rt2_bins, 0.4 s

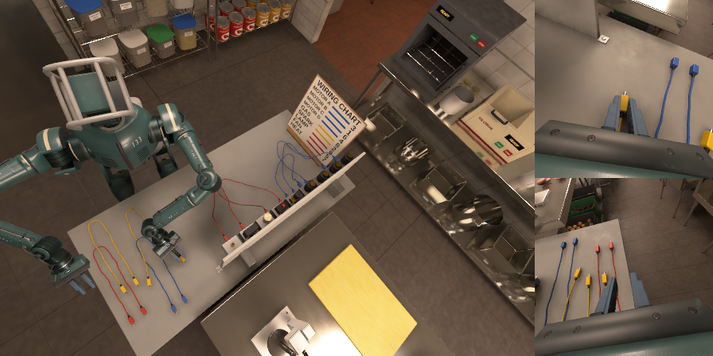R 554 -264 119, 72 19 -67, 25 -97 0, 24. L 566 67 19, 66 32 -68, 44 -90 0, 13. Base. Camera 755 149 1267, -30 32 -90, 40 90 19

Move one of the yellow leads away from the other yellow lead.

0 128 128 128 128 128 128 199 128 128 128 128 128 128 199 128 128 128
